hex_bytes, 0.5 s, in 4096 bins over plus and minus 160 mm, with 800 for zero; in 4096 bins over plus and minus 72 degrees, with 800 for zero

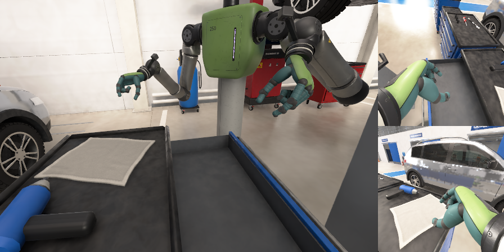R -269 162 718, -1 73 -69, -87 -34 -35, 32, tips 15 13 124, 16 76 125, 6 44 74, -10 40 66, -21 39 60. L 194 130 409, -66 75 0, -26 -23 94, 34, tips 15 -13 124, 16 -79 125, 6 -44 74, -10 -40 67, -21 -39 60. Camera 1163, -2 40 92, 100 4 0

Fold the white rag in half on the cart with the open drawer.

83386398880875A90ED5A7FF8268027F57F080280D7FF8008037FE7FC8047FE7F0990A33D318376CEA92C6C7FE7DB80180181C8018008008008008027F4800800800
